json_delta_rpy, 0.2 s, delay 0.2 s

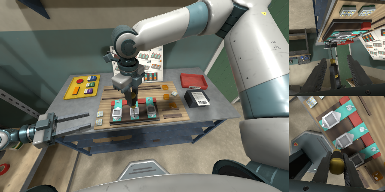R 419 18 212, -1 2 -100, 75 -66 -2, 29. L 373 239 155, 33 -91 -26, 94 34 0, 54. Base. Camera 130 -7 574, 65 -7 -75, -11 -99 0

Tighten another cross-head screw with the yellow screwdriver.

{"right": {"position": {"x": -0.6, "y": 0.2, "z": 0.0}, "rotation": {"roll": -0.1, "pitch": 0.0, "yaw": -24.2}, "grip": 0.16}}
